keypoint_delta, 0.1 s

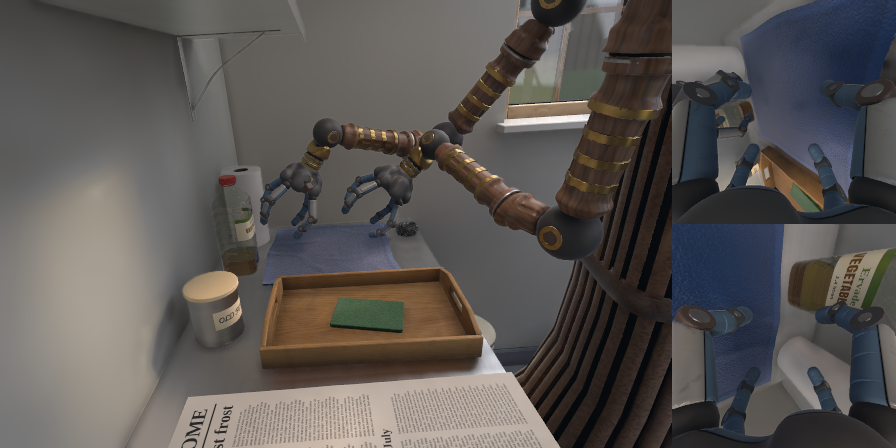R -183 399 1026, -53 84 -9, -70 -38 60, 123, tips 0 -71 179, 71 0 179, 0 71 179, -71 0 179. L 53 400 1039, -71 70 6, 56 51 66, 130, tips 0 76 179, 73 0 179, 0 -74 179, -73 0 179. Camera 504, -2 38 92, 100 6 0

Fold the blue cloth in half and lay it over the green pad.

R490523503493497505507504496t500505500i495500500m500495500r505500500 L490518502495495495504505507t500495500i495500500m500505500r505500500
